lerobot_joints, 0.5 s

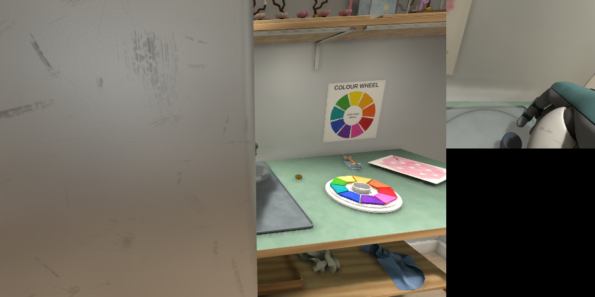R joints 28 60 101 -31 22, 623 -273 66, 33 8 -94, 68 -71 18, 29, tips 15 16 125, 15 76 125, 7 43 74. Torso joints 744. Base. Camera -211 -99 406, 95 -8 -31, -10 -99 -6
{"j1.pos": 28.3, "j2.pos": 60.5, "j3.pos": 100.8, "j4.pos": -31.1, "j5.pos": 22.1, "grip.pos": 30, "thumb_x.pos": 15.2, "thumb_y.pos": 15.6, "thumb_z.pos": 124.8, "index_x.pos": 14.7, "index_y.pos": 76.0, "index_z.pos": 125.5, "middle_x.pos": 6.6, "middle_y.pos": 43.3, "middle_z.pos": 74.3, "t1.pos": 743.6, "forward.pos": 0.0, "left.pos": 0.0, "turn_left.pos": 0.0}

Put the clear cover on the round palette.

{"j1.pos": 28.4, "j2.pos": 61.9, "j3.pos": 100.1, "j4.pos": -31.8, "j5.pos": 22.1, "grip.pos": 24, "thumb_x.pos": 15.1, "thumb_y.pos": 19.4, "thumb_z.pos": 124.8, "index_x.pos": 15.8, "index_y.pos": 74.2, "index_z.pos": 125.5, "middle_x.pos": 5.6, "middle_y.pos": 43.3, "middle_z.pos": 74.3, "t1.pos": 743.6, "forward.pos": 0.0, "left.pos": 0.0, "turn_left.pos": 0.0}
